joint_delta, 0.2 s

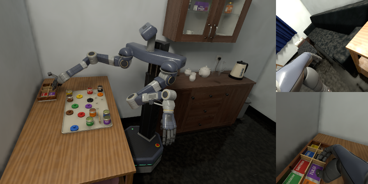R joints 58 87 -110 56 46 -77 144, 542 -640 72, 38 -34 -86, -53 -84 9, 32, tips 15 25 124, 24 71 125, 6 72 125, -10 43 58, -22 41 52. L joints -20 61 66 116 -46 -94 -36, 421 415 146, 0 -1 -100, -77 -64 0, 96, tips 15 12 123, 21 -106 124, 4 -106 125, -13 -107 122, -28 -104 102. Torso joints 519. Base. Camera 1073 670 817, -70 -50 -50, -62 78 9

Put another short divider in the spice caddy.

R533533504626512482481534t500482500i500515500m501515500r500498506l501498506 L501502497499497499501500 T498 B500500500
